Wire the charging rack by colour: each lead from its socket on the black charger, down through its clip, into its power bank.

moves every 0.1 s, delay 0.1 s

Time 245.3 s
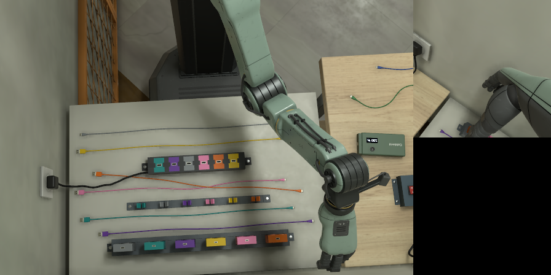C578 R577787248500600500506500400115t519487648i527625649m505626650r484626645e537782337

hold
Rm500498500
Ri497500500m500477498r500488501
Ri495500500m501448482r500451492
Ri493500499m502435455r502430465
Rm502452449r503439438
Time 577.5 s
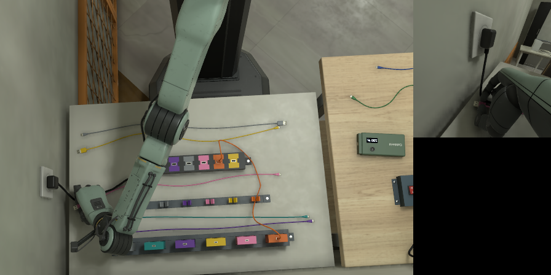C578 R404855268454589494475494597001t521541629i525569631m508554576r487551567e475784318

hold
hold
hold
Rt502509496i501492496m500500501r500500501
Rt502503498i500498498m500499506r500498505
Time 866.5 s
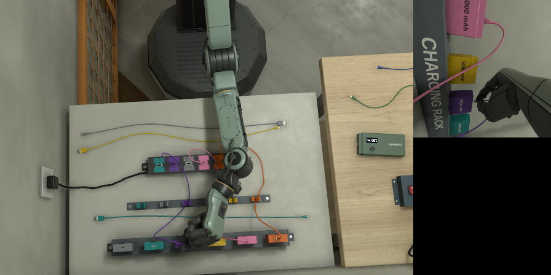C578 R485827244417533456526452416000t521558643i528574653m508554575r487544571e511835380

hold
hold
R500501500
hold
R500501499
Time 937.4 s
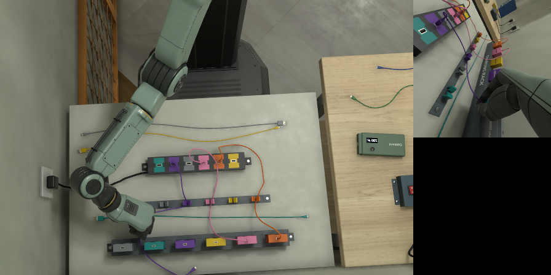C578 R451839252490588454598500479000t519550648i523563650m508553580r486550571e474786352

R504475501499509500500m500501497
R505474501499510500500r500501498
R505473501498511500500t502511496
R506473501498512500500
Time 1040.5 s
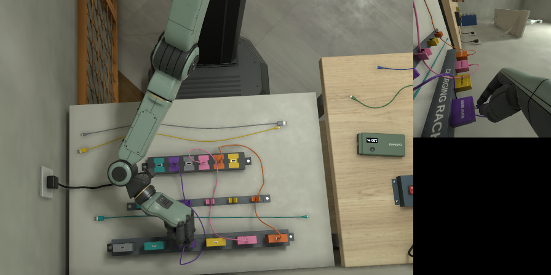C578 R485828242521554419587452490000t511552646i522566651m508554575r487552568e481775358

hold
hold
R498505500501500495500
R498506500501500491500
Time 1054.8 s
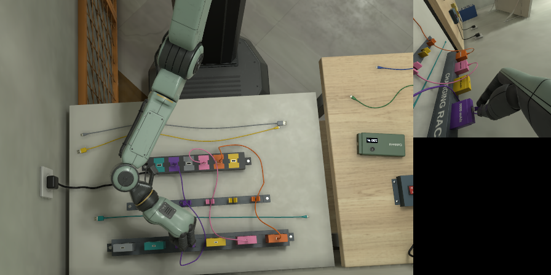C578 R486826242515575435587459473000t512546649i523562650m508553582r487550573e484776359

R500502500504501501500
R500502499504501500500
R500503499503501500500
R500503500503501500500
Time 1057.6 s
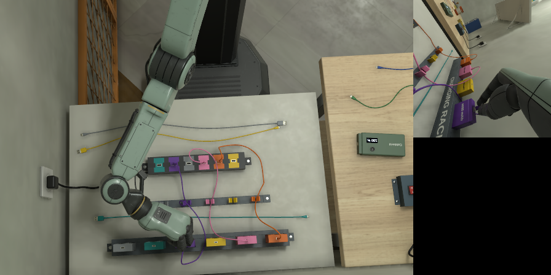C578 R485826242524579444591462485000t512549649i522565651m508553578r487551569e478769349

R499503500500497500500
R500503500501497500500
R500502500501497500500
hold
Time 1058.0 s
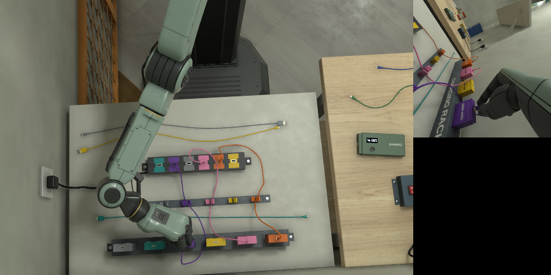C578 R485826242527579446592462489000t512549649i522565651m508553578r487551569e476766346

hold
R500502500501501500500
R500503500501502500500t508508498i502489496
R500503500501503500500i502489497m500500501r500500501
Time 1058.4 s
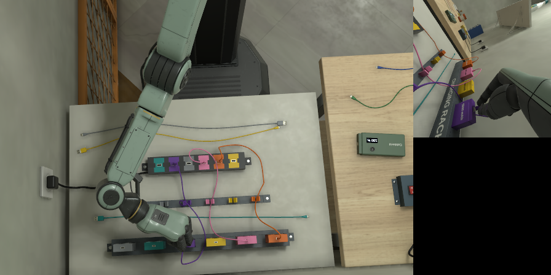C578 R485826242526580446592462488000t512549649i522565651m508553578r487551569e477767346

R500502500501503500500
R501502500501503500500t508507499i502490497m500500502r500499502
R501503500501503500500
R500503500500503500500i501490497m500500502
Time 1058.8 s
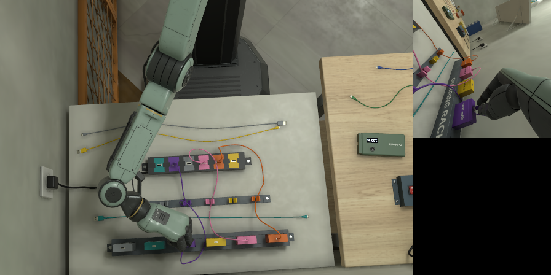C578 R485826242524580446591462484000t512549649i523566651m508553580r487550571e478769349

R501503500501503500500r500500501
R501503499501503500500
R501503499501503500500r500500501
R501503500501503499500
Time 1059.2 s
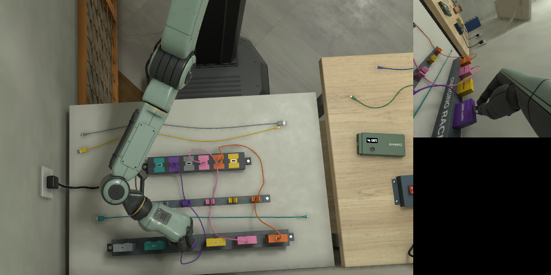C578 R485826242521581445590462479000t512550649i522566651m508553581r487550572e479770351

R500503500501503499500m500500501r500500501
R500503500501503500500
R501503500501503500500
R501503500501503500500
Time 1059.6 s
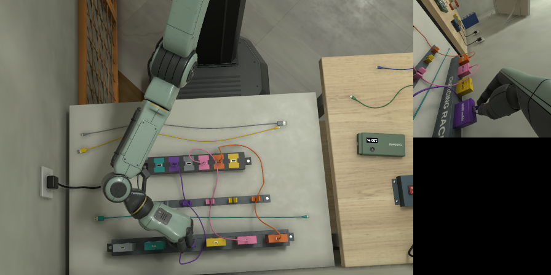C578 R485826242520581445589462475000t512549649i522566651m508553582r487550573e481772353

R501503500501503500500
R501503500501503500500
R501503500501503500500
R500503500501503500500
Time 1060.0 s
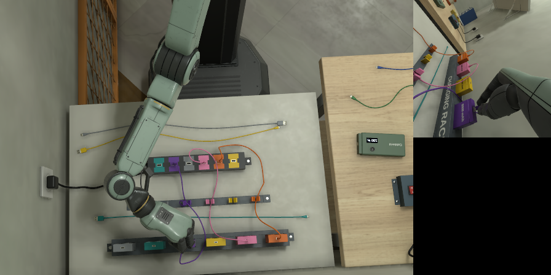C578 R485826242517582445588462471000t512549649i522566651m508553582r487550573e482773355

R500503500501503499500
hold
R500503500500501500500
hold
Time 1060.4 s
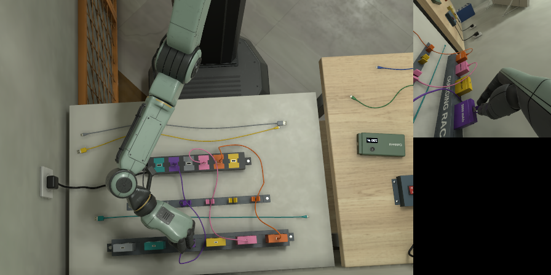C578 R485826242516582445587462468000t512549649i522566651m508553582r487550573e483774356

hold
R500503500501500500500
R500503500502500500500
R500502499503500500500
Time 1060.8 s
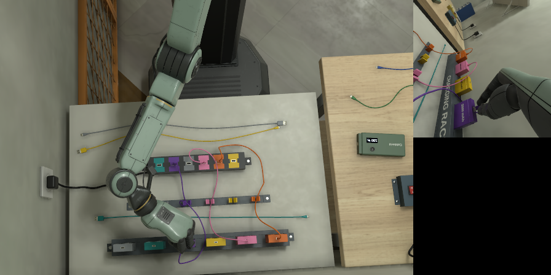C578 R485826242516583446587462468000t512549649i522566651m508553582r487550573e483774355

R500502499503500500500
R500503499503501500500
hold
R500502500502500500500
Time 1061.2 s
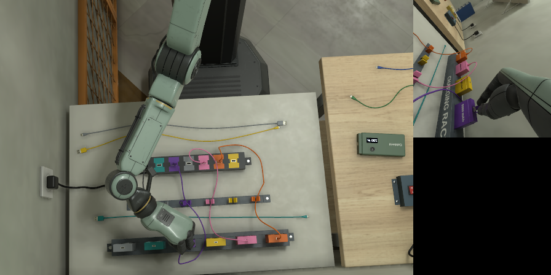C578 R485826242516585449586463465000t512549649i522566651m508553582r487550573e482773354

R500502500503500500500
R500503499503501500500
R500503499503501500500
R500502499503500500500
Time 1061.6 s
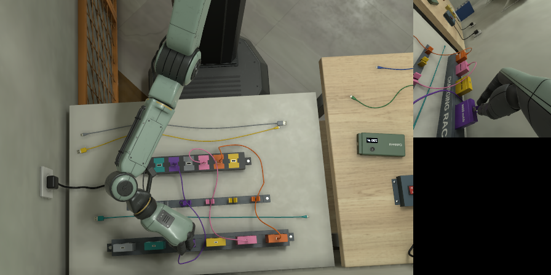C578 R485826242515586452586464464000t512549649i522566651m508553582r487550573e482773353

hold
R500503500501500500500
hold
hold
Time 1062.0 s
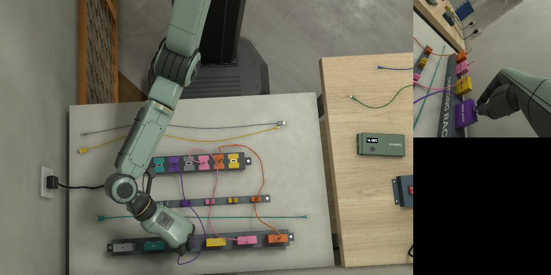C578 R485826242515587454586465463000t512549649i522565651m508553582r487550573e482772353

hold
hold
R501503501
hold
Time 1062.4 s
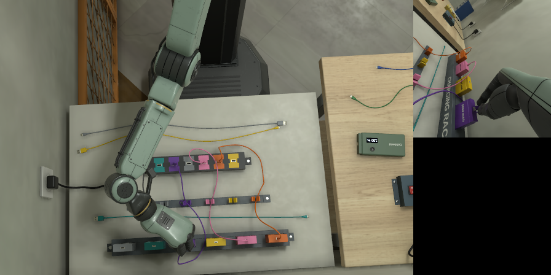C578 R485826242515587454586465463000t512549649i522565651m508553582r487550573e482772353

R500503502
hold
hold
R501503501
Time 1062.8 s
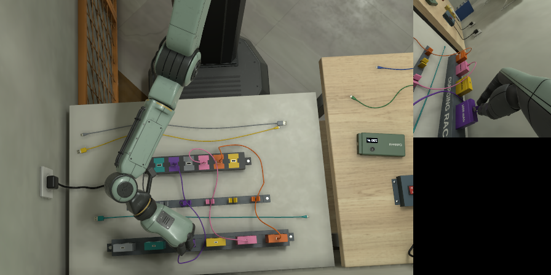C578 R485826242515587453586465463000t512549649i522565651m508553582r487550573e482773353

hold
hold
R500503500502500500500
R500503500503500500500
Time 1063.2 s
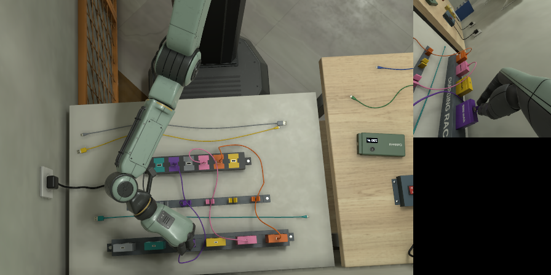C578 R485826242515588454586466463000t512549649i522565651m508553582r487550573e482773353

R501503500504500500500
R500503500504500500500
R500503500503500500500
R500502499503500500500
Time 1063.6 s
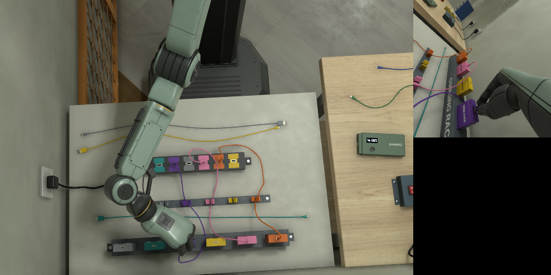C578 R485826242515590458586467461000t512549649i522566651m508553582r487550573e482772352

R501502499504500500500
R501503499504500500500
R500503500503501500500
R500502500503501500500
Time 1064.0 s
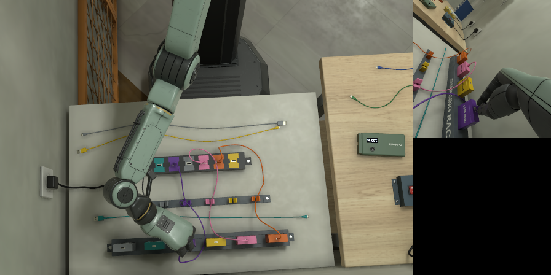C578 R485826242515592463586469459000t512549649i522565651m508553582r487550573e482770350

R500503500502500500500
R500503500
hold
hold
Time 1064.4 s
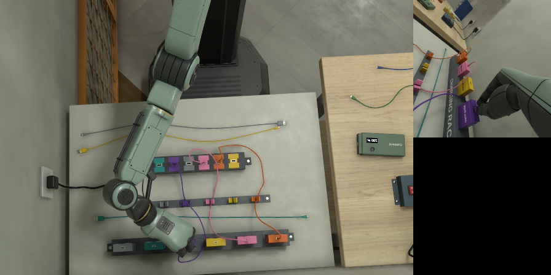C578 R485826242515592464586470459000t512549649i522565651m508553582r487550573e481770349

R500502499502500500500
R500502499503500500500
R500503498503500500500
R500503499503500500500
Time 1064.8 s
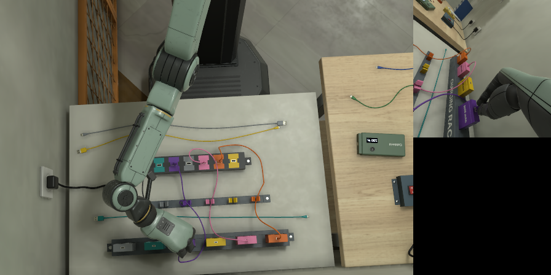C578 R485826242515593466586471458000t513549649i522565651m508553582r487550573e481769348

R500503499503499500500
R501502499503499500500
R501503499504500500500
R500503499504500500500
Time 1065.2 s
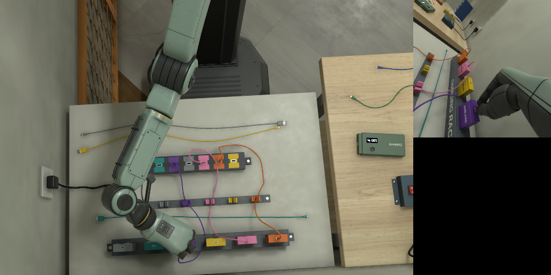C578 R485826242515594470586473457000t512549649i522565651m508553582r487550573e481767345

R500503500503500500500
R500503500503500500500
hold
R501503500
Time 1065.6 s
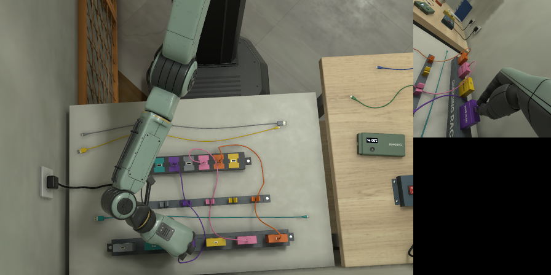C578 R485826242515596474586475456000t513549649i522565651m508553582r487550573e480766344

hold
hold
Rt507509498i501489497
R501504500t508513496i502485495m500500499r500500499
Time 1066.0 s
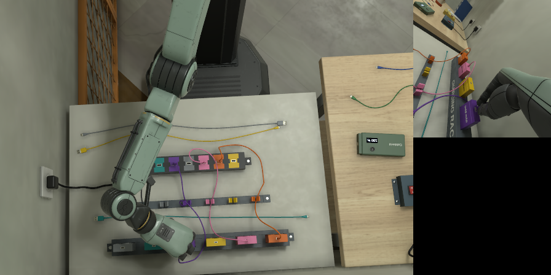C578 R485826242515596475586475456000t512549649i522565651m508553582r487550573e480766344

Rt508515495i503483494m500500497r500501497
R501505499
Rm500500497r500501497
Rm500501497r500501497
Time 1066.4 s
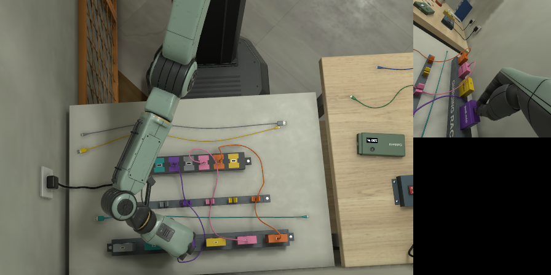C578 R485826242515596475586475456000t512547649i524561650m508553579r487551570e480765343

R500505500
hold
hold
hold
